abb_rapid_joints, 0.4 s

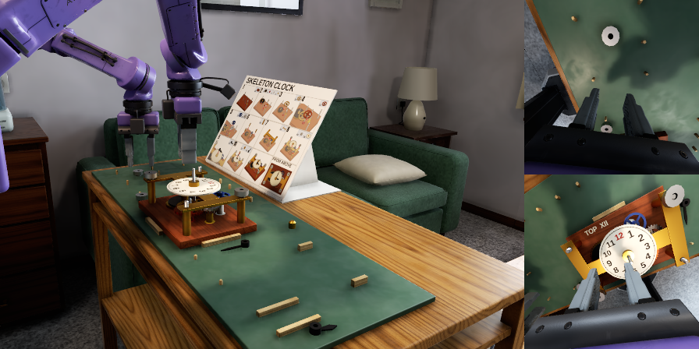R joints 130 2 49 94 117 69 59, 462 17 939, 0 0 -100, -26 -97 0, 40. L joints 116 61 52 119 -62 -84 -36, 435 250 871, 0 -1 -100, 92 -39 0, 40. Torso joints 714. Base. Camera 109 -820 1179, 52 80 -30, 84 -54 3
T_ROB_R: MoveAbsJ [129.9,2.1,48.8,93.5,116.7,68.5,58.7], vmax, fine, tool0;
T_ROB_R: g_MoveTo 40.3;
T_ROB_L: MoveAbsJ [115.8,60.8,51.7,119.0,-61.9,-83.6,-35.5], vmax, fine, tool0;
T_ROB_L: g_MoveTo 39.5;
Set_torso [713.8];
Set_base [0.0,0.0,0.0];

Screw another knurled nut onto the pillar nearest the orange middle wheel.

T_ROB_R: MoveAbsJ [123.1,-5.3,56.1,88.4,110.3,70.9,22.2], vmax, fine, tool0;
T_ROB_L: MoveAbsJ [115.9,68.2,46.7,112.5,-64.7,-81.7,-33.5], vmax, fine, tool0;
